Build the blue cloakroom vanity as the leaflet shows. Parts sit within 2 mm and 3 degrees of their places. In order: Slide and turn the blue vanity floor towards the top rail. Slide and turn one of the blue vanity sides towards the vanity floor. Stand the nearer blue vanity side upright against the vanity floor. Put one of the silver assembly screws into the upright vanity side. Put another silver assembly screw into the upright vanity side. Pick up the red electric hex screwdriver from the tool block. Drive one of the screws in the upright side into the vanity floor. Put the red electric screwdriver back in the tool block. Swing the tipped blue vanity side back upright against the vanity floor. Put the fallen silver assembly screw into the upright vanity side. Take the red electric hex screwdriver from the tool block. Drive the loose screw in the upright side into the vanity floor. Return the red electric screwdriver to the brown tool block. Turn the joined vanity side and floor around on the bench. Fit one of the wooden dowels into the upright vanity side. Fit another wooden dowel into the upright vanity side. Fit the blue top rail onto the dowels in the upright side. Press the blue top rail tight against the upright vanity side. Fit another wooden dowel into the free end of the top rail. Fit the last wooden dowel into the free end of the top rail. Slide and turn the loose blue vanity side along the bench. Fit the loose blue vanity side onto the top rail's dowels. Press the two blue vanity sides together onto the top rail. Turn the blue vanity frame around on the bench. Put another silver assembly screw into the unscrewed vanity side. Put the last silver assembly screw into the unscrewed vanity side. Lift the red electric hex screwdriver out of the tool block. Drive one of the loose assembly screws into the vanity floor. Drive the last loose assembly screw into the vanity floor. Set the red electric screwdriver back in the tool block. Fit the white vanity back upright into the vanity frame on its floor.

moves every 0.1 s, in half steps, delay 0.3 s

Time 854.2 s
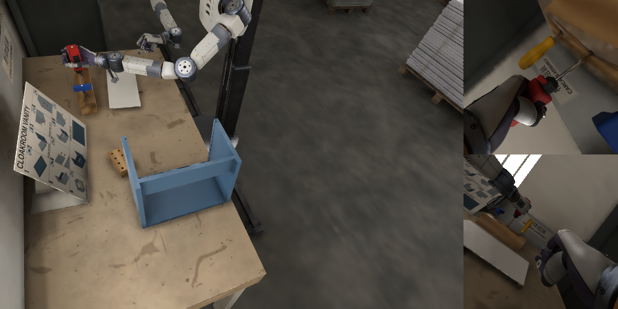C550 R413726605438571466438429466000t521544580i517548624m506543574r490540566l478539560e419685699 L348707530417504445555494417000t513464621i521444623m504453621r488451620l473421609e482692529

L502552499
L501560497t507476491r501500500l500503501
L497520499
hold
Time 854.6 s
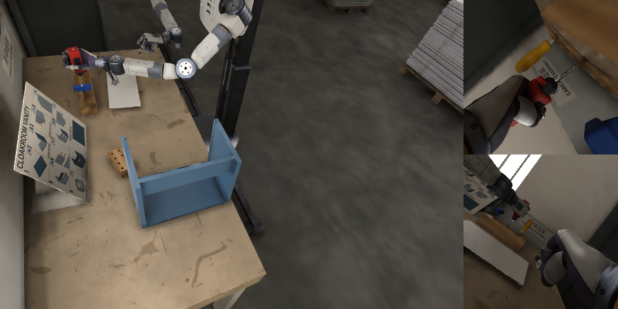C550 R414726605438570466438429467000t521544580i517548624m506543574r490540566l478539560e419685699 L349712531417505445555494417000t512464621i521445623m504453621r488451620l472421609e482696535

Lt502476491l501500500
hold
hold
hold
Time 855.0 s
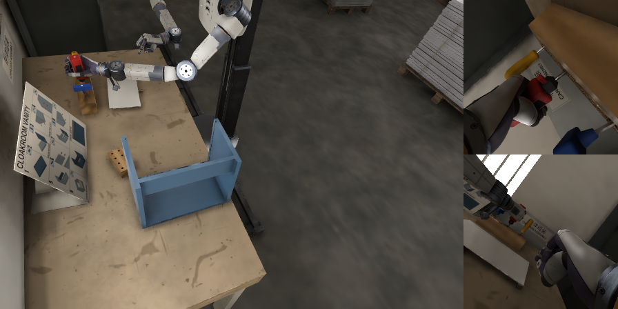C550 R413726605438571466438429466000t521544580i517548624m506544574r490540566l478539560e419685699 L349717530417504445555494417000t515464621i521444623m504453621r489450620l472423610e482699538

L500500500
L503502501t501476490
hold
L500502500
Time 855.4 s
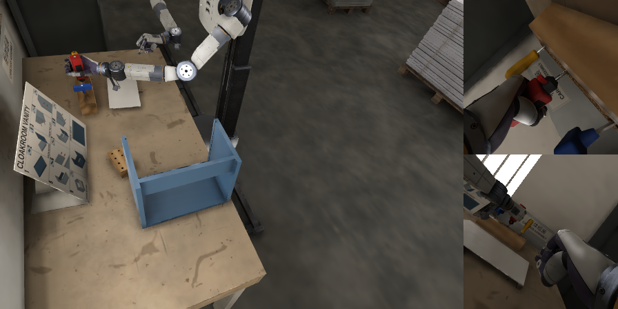C550 R413726605438571466438429466000t521544580i517548624m506543574r490540566l478539560e419685699 L348717530417504445555494417000t514464621i521444623m504453621r489450620l473422609e482699538

hold
Lt500477491
hold
L500500500t500488496i500506498
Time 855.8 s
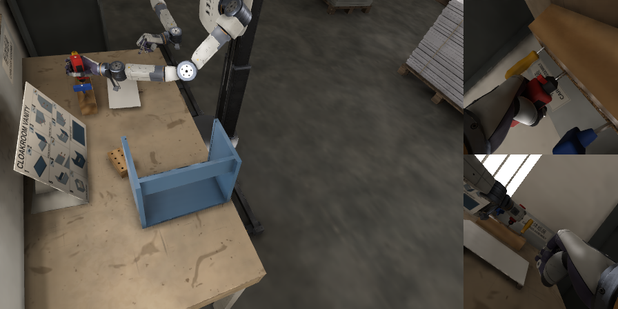C550 R413726605438571466438429466000t521544580i517548624m506543574r490540566l478539560e419685699 L348718530417504445555494417000t514463621i521444623m504453621r489450620l473422609e482699539

Lt501500500i500501500
Lt500502500i500498500m500498500r500498500l500498500
Lt500503500i500496500m500495500r500495500l500497500
Lt500509501i500488501m500482502r500482501l500489500
Lt500526502i500472501m500471503r500471502l500482496
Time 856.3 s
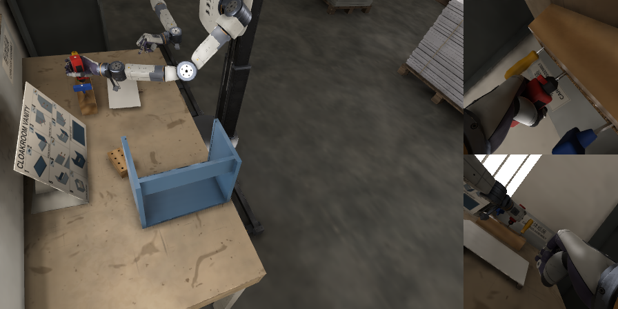C550 R413726605438571466438429466000t521544580i517548624m506543574r490540566l478539560e419685699 L348718530417504445555494417004t514467622i521443624m505453621r489450620l473421609e482699539

Lt501534501i500472501m500468503l499481493
Lt501520501i500484501m500478502r499485501l500487493
Lt501503500r499490499l499492496
Lm500496500l499499500
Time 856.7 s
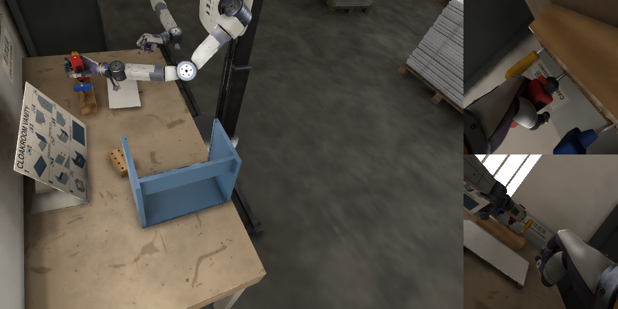C550 R413726605438571466438429466000t521544580i517548624m506543574r490540566l478539560e419685699 L348718530417504445555494417055t514491624i521417625m504424624r489423622l473405607e482699539

Ll499503502
Lr500498500l500506503
Ll500507503
Ll500507503
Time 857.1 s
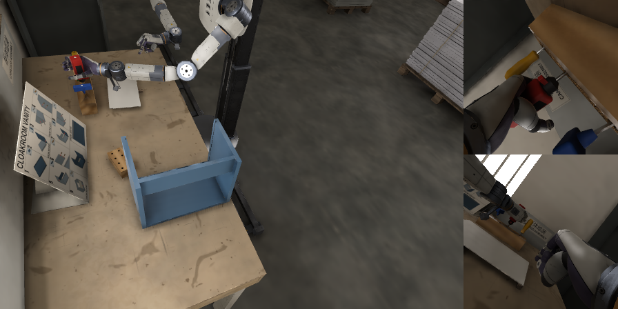C550 R413726605438571466438429466000t521544580i517548624m506543574r490540566l478539560e419685699 L348718530417505445555494417067t515494624i521413626m504413625r488413621l472400605e482699539

Ll500505502
Ri500501500
Rt499500508i499509502m500500504
Rt498492529i500528505m499505522
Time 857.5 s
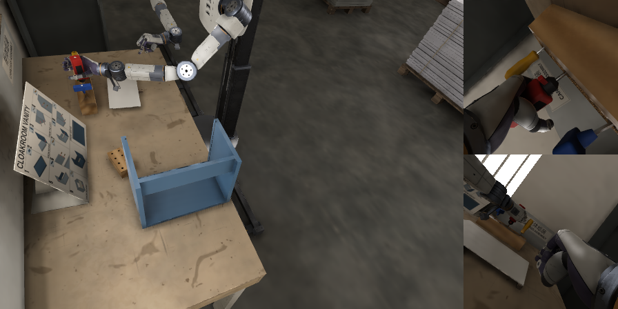C550 R413726605438571466438429466000t521544580i517548624m506543574r490540566l478539560e419685699 L348718530417505445555494417066t515494624i521413626m504413625r488412621l472409609e482699539

Rt495468542i503544503m499528544
Rt495450532i504542498m500552543l501500500
Rt497455513i503529495m501554525
Rt499473500i503517496m501533506
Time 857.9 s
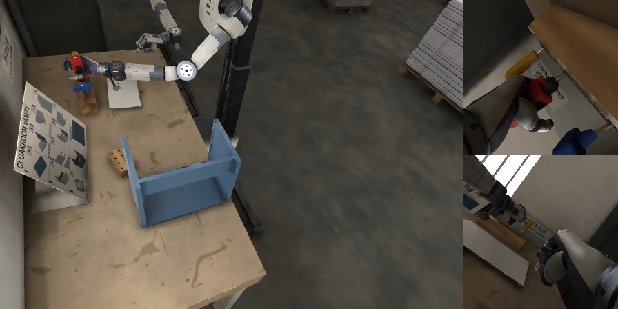C550 R413726605438571466438429466012t519535610i517576629m505549600r490540566l478539560e419685699 L348718530417505445555494417066t515494624i521413626m504413625r488412621l472410609e482699539

Rt499488498i504510497m501516500 Ll500501500
hold
hold
Ll500499500
